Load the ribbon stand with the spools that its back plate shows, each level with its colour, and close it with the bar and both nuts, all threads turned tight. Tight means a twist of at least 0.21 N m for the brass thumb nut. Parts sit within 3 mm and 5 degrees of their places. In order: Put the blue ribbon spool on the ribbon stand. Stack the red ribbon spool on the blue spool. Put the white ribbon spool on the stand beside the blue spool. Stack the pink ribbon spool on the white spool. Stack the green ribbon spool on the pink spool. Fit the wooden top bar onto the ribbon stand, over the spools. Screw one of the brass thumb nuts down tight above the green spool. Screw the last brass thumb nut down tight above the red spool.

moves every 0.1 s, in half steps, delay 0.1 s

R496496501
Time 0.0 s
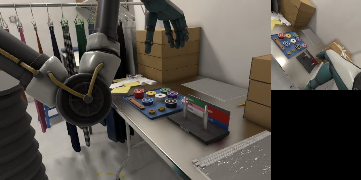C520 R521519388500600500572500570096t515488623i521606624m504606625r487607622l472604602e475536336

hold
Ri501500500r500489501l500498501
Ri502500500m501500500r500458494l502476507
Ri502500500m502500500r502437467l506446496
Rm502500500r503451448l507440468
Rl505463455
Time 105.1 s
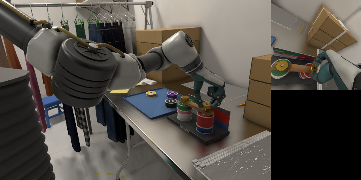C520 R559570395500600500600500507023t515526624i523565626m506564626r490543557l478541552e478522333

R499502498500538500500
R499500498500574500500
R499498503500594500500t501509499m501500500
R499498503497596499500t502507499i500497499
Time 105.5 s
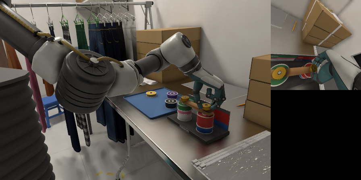C520 R559571395500600501596501473023t513525624i523564626m506562625r490543557l478541552e475532349

R499498503498598501500t502503500i500499500m500501500
R499498503498590501500t502500500i500502500m499501500
R499496503497558499500t502498500i500504500m499503500
Rt501496500i500506500m500505500
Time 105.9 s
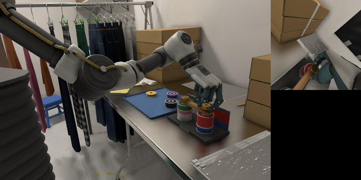C520 R559571396500600500558500418027t513523624i524565626m506564625r490543557l478541552e476532373

R495496497500504500500t501494500i500507500m500509500r500500503l500499502
R497496497t502497500m500507500r500500504l500498505
R515496493t501501500r500499504
R534496489r500500503
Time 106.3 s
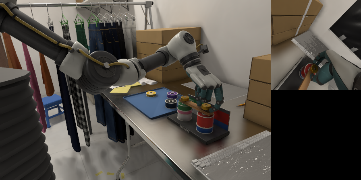C520 R559571395500600500556500417038t514519624i524572626m506572625r490543560l478539555e476531374

R537496479r500497504l501500502
R532496469t501506500r500498504
R514496453t500509499l501500502
R491496448t498510499r500500502l500500502
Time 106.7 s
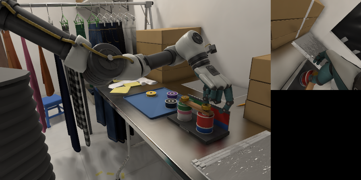C520 R567571390500600501556501417040t519518625i524572626m506573625r490540565l479539558e479527374

R465496463t495508499
R449496491t494503499
R456496519t497499500
R474496536t499496500
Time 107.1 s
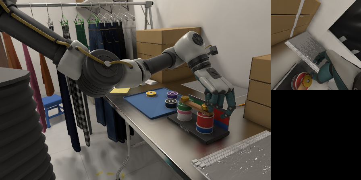C520 R560571386500600500556500417029t513528623i524572626m506573625r490540566l479539559e477532364

R493498542500500500500t500494501
R509498539t503492502
R525496525t506494502
R535496510t510498501
